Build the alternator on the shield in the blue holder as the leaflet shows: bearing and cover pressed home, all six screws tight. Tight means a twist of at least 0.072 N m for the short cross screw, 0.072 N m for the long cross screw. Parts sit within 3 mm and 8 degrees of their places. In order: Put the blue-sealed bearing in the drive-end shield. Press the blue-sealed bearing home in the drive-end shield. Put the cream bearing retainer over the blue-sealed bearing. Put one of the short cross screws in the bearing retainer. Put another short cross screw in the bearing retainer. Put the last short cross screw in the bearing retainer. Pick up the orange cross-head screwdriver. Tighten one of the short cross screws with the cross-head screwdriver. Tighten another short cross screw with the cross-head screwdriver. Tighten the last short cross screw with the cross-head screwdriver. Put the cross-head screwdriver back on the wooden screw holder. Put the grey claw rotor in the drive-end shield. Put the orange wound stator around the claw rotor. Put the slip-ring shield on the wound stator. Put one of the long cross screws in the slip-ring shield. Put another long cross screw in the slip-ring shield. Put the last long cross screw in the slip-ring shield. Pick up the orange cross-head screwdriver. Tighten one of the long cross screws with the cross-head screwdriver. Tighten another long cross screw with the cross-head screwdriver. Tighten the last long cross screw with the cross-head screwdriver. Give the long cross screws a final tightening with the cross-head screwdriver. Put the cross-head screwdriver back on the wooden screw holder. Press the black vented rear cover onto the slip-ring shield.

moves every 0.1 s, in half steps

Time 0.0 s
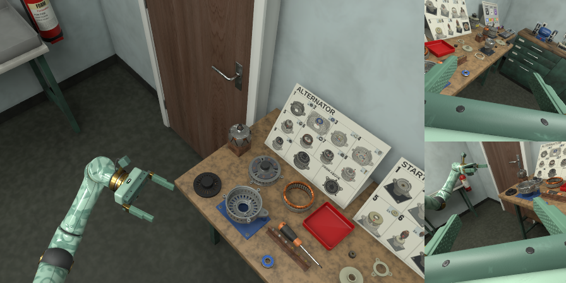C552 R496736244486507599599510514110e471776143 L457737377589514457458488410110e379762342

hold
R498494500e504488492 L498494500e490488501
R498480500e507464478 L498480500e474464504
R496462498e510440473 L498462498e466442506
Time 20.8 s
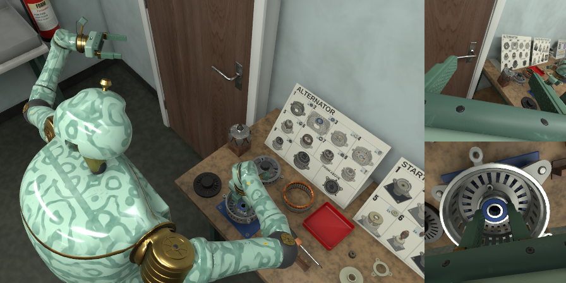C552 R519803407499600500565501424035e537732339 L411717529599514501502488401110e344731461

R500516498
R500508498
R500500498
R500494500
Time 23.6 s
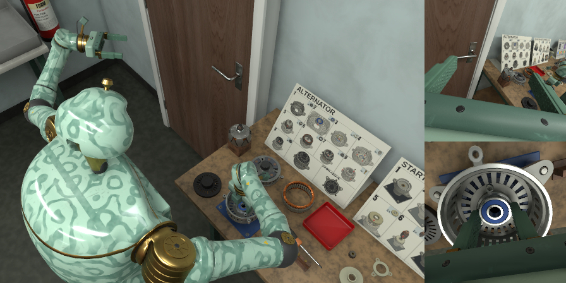C552 R519804407500600500565500424046e537733339 L411717530599514501502488401110e344732462

hold
R500498500
R500500500500500500514
R500500498500500500512
hold
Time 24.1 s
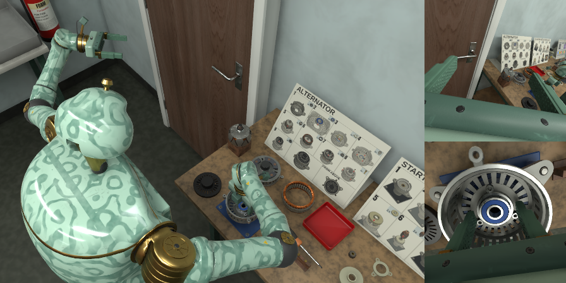C552 R519804407500600500565500424060e537733340 L411717530599514501502488401110e344731462

hold
hold
hold
R500480500
R500458500500498500500
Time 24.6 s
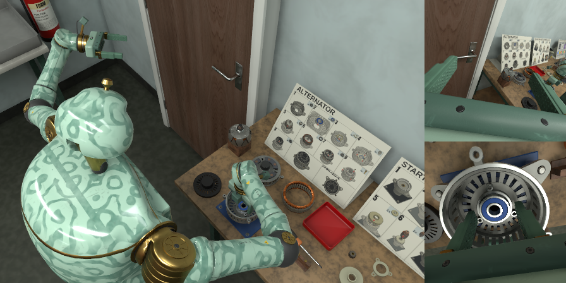C552 R519802407500600500565500424058e538732339 L411717530599514501502488401110e344732462

R502434498500494500500
R508416495500492500503
R517404491500488500500
R527406486500486500506
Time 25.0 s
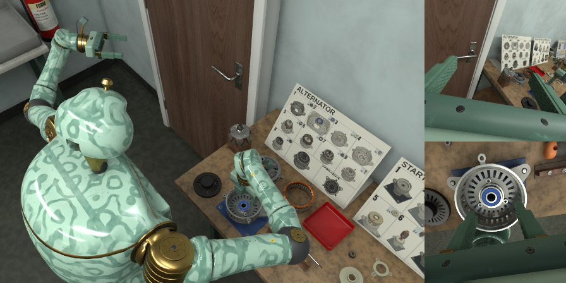C552 R521783406500600500571500429058e542722338 L411717530599514501502488401110e344732462

R540422476498484502500
R550444469498484502508
R562470462498486500500
R571494458498486500500
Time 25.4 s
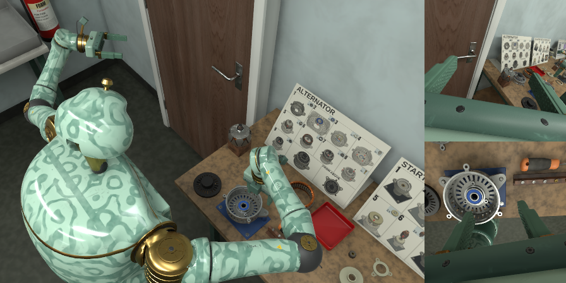C552 R533774399500600500578500438066e547712330 L411717530599514501502488401110e344732462

R571516456500486500500
R565528460500490500500
R548528471498494500500
R529520482
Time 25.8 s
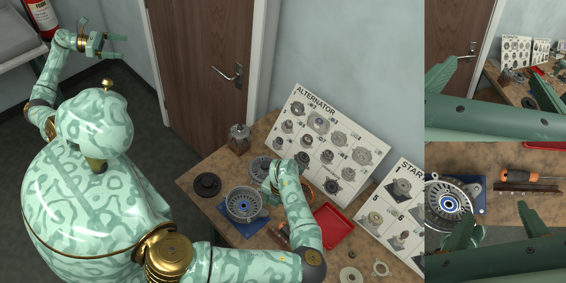C552 R545779392499600499582500443066e547712321 L411717530599514501502488401110e344732462

R513510491500498498500
hold
R500498500500500500500
hold
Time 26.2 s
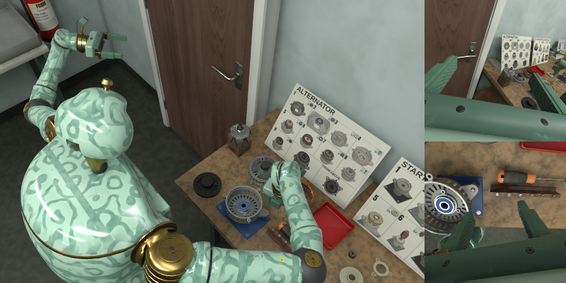C552 R546780391500600499583500444066e547713320 L411717530599514501502488401110e344732462

hold
hold
B500494504
B499485510
B499475517
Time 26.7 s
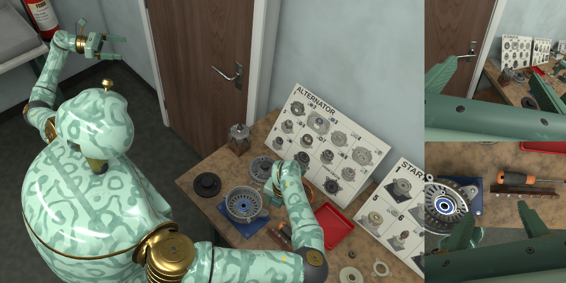C552 R547779391500600499583500444066e550713320 L410718529599514501503488401110e344731458

B499465523
B499457529
B500451533
B500447535
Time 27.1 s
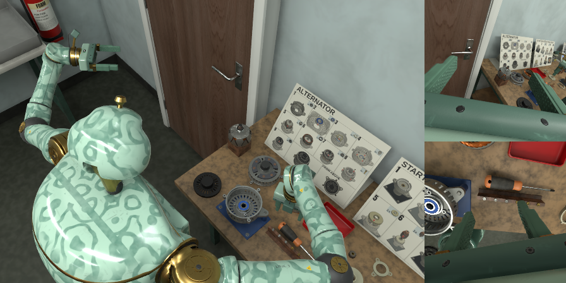C552 R554779387500600499587500451066e564713316 L408717514599514509510488401110e348731437

B499446536
B499447535
B499451533
B499456529
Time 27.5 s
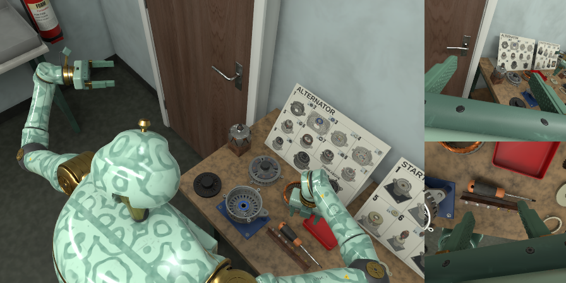C552 R566779383500600499592500460066e582713314 L407717494597514519521488403110e355732412

B499464524
B500473518
B500483511
hold
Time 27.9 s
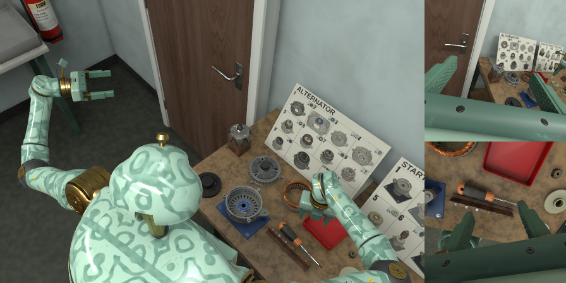C552 R573780381500600500594500466066e592713313 L407717481596514526527488404110e360732398

hold
hold
hold
hold
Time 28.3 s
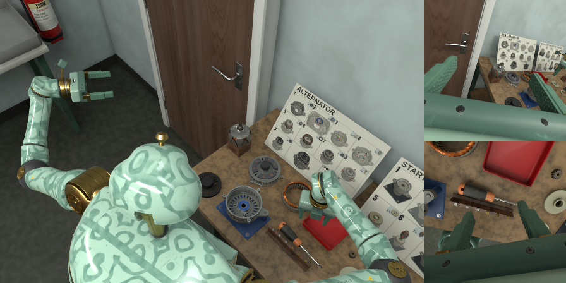C552 R573779382500600499594500466066e592713313 L407717481596514526528488405110e360732398

R521508489500498500500
R543518479500496500500
R566530466500492500500
R583538457500486500500
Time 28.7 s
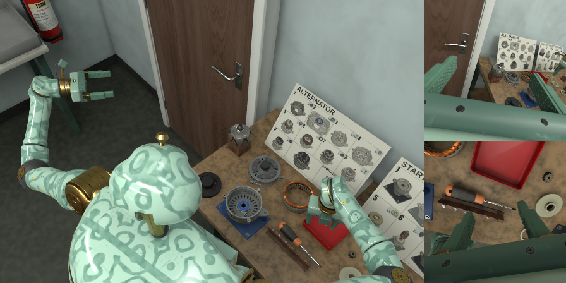C552 R582783378500600499595500470066e594713308 L407717481596514526527488405110e360732398

R591542454500482500500
R593540454500482500500
R591540454500480500500
R591540454500480500500
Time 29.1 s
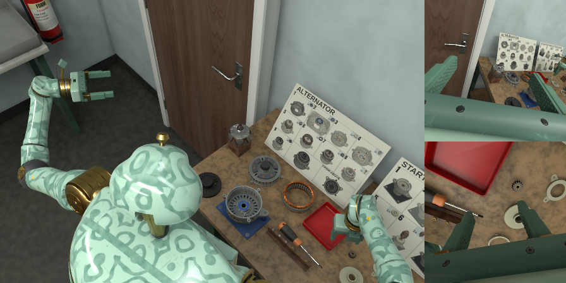C552 R601792368499600500599501483066e594715300 L407717481596514526527488405110e360731398

R591540454500480498500
R593540454500480498500
R589538455500482500500
R583536459500486500500
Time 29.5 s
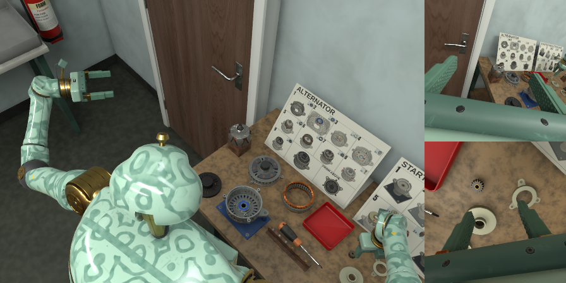C552 R621801358499600500600501497066e594717298 L407717481596514526527488405110e360731398

R566528468500492498500
R546520477500496498500
R523510489
hold
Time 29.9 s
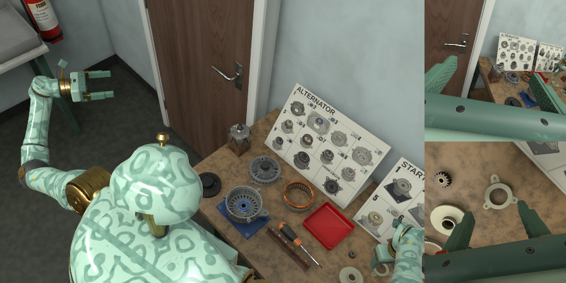C552 R632806353499600500600501502066e593720301 L407717481596514526527488405110e360732398

hold
hold
R504514502
R506528504
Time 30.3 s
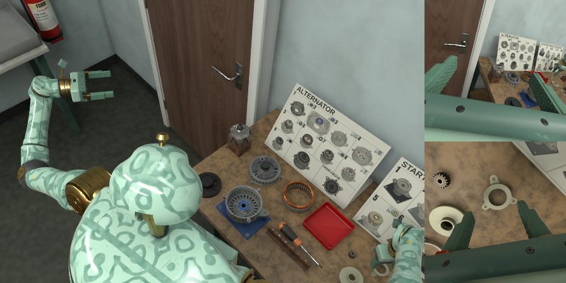C552 R632807353500600500600500501066e592721302 L407717481596514526527488405110e360731398

R506532506
R506530506
R504528504
R502524502
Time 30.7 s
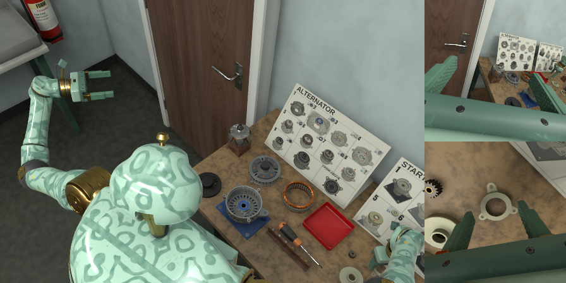C552 R634814354500600500600500501066e590725308 L407717481596514526527488405110e360732398

R500524500
R498522498
R498512500
R500502500500502500500
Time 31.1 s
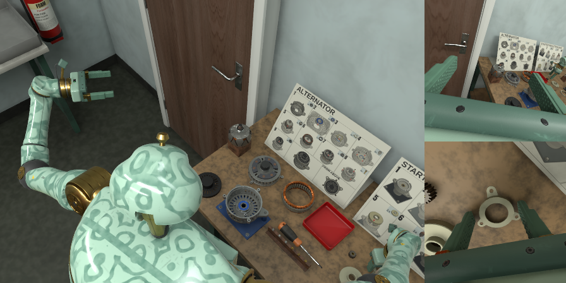C552 R633818354500600500600500501066e588728310 L407717481596514526527488405110e360732398

hold
hold
R500500500500500500460
R500500498500500500460
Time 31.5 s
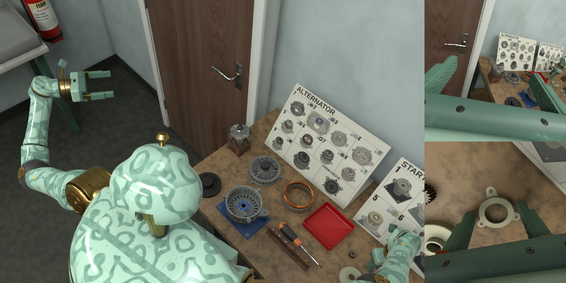C552 R634818354500600500600500501055e588728311 L407717481596514526527488405110e360732398

R500500498500500500460
R500500500500500500490
R500500500500500500490
R500500500500500500490
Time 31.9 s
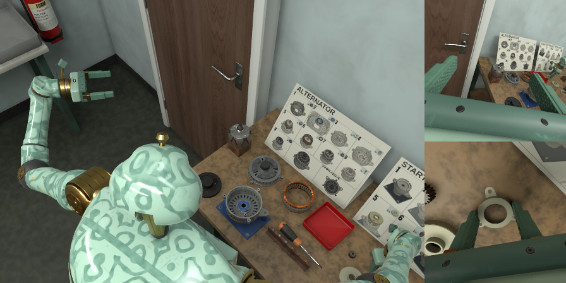C552 R634818354500600500600500501052e588728311 L407717481596514526527488405110e360732398

hold
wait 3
R498480502
R494462504500502500500
R481446511500506500500
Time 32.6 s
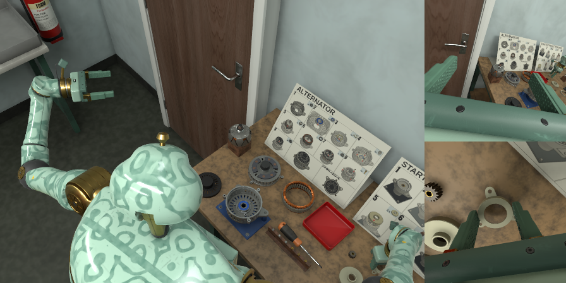C552 R633813355500600500600500499052e590726308 L407717481596514526527488405110e360732398

R463440520500510500500
R448436529500516500500
R438438534500520502500
R431440540500524502500
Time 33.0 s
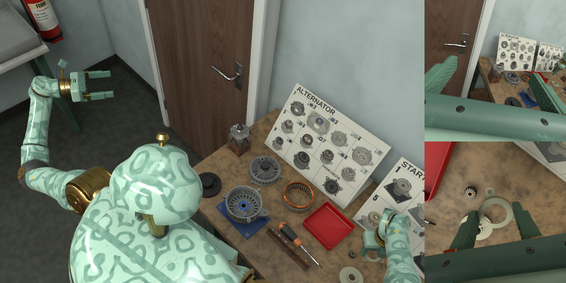C552 R621800361500600500599500487052e594718301 L407717481596514526527488405110e360732398

R427442542500524500500
R425446541500524500500
R425448541502524502500
R427452542502520502500
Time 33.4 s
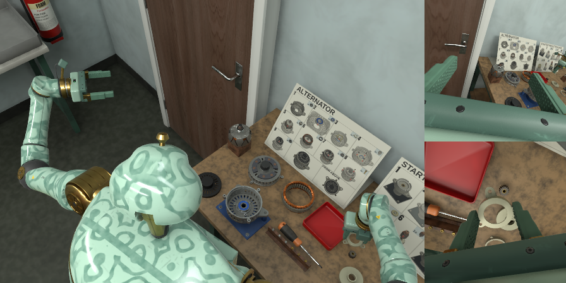C552 R607790369500600500596500472052e595713301 L407717481596514526527488405110e360732398

R433456540500516502500
R450466531500510500500
R465478520500506500500
R481490509
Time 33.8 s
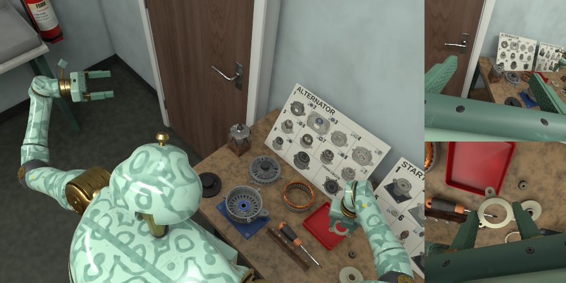C552 R596782376500600500593500464052e594711306 L407717481596514526527488405110e360732398

hold
hold
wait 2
B501505497
B502513491
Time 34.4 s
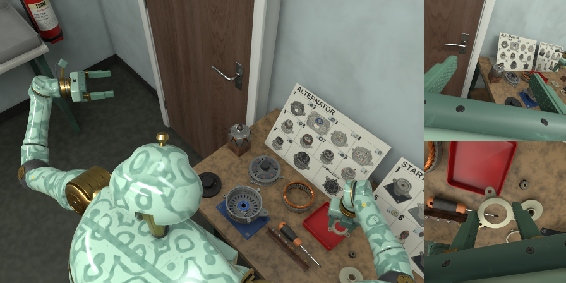C552 R595782376500600500593500463052e594711306 L407717482596514525527488404110e359732399

B503523485
B504532480
B505539475
B506544471
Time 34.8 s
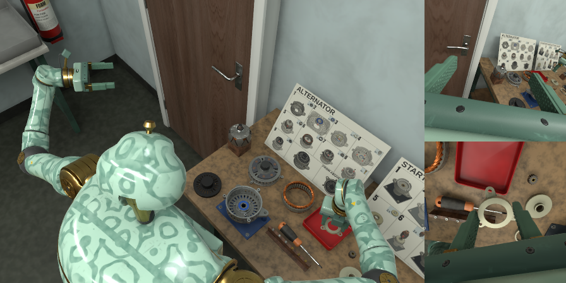C552 R588782377500600500591500458052e583711307 L407717494597514520522488403110e355732414

B506548468
B507550467
B507550467
B506548469
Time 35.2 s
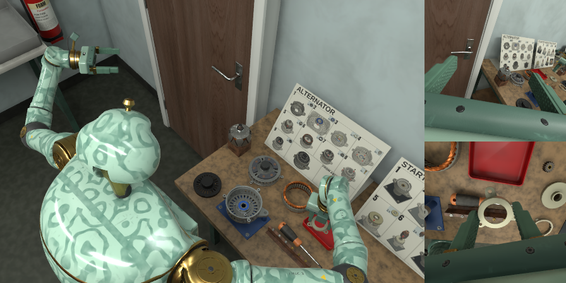C552 R578782380500600500586500449052e566711311 L409717514598514510512488401110e349731439

B505543472
B505536476
B504529482
B502520488
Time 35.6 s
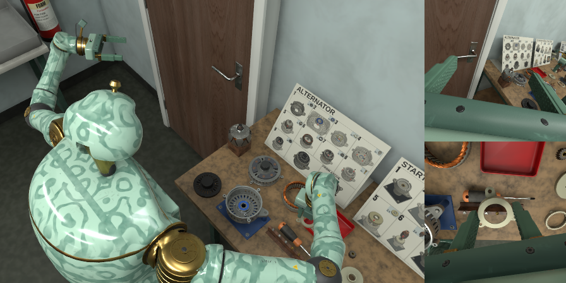C552 R571782383500600500582500443052e553711315 L411717527599514504505488401110e346731458

B501510493
hold
hold
hold
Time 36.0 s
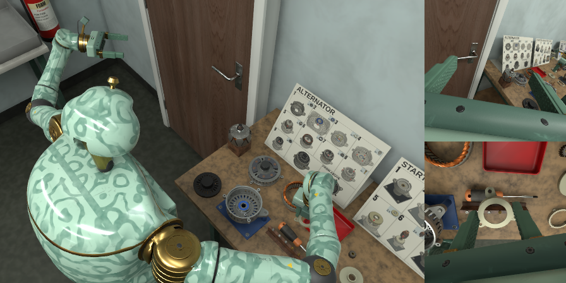C552 R569782383500600500581500442052e551711315 L412717530599514502504488401110e346731461

hold
hold
hold
hold
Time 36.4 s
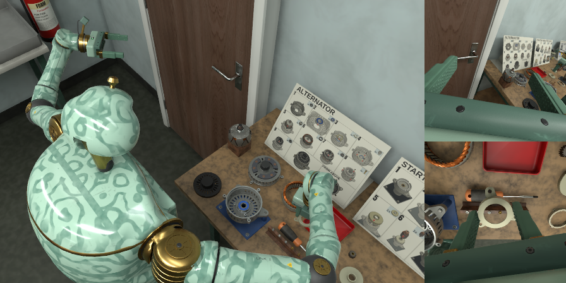C552 R569782383500600500581500442052e551711315 L412717531599514502504488401110e346732461

hold
hold
R494484502
R488470505
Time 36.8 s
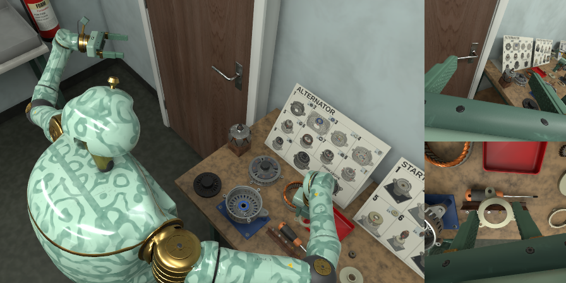C552 R568781383500600500581500442052e552711315 L412717531599514502504488401110e346732461

R471468514500502500500
R452472523500506500500
R432474534500508500500
R417478539500508500500
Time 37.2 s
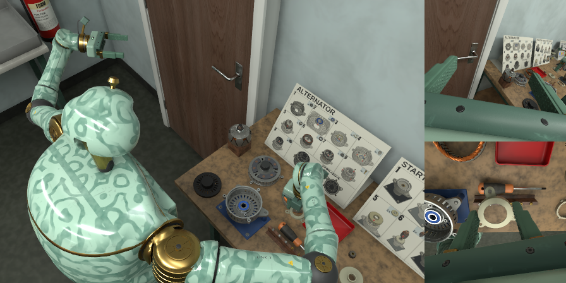C552 R559775388500600500579500439052e552709317 L412717530599514502504488401110e346732461

R411486543500510502500
R411494543502512502500
R411504543502512500500
R411514543500512500500
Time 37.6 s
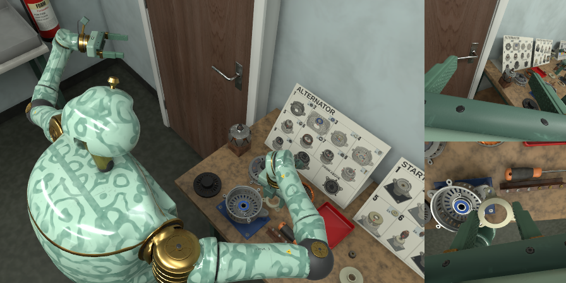C552 R540773397501600500574500433052e552711327 L412717530599514502504488401110e346732461

R415530539500512502500
R422542537502512502500
R436560530502510500500
R450572523502508500500
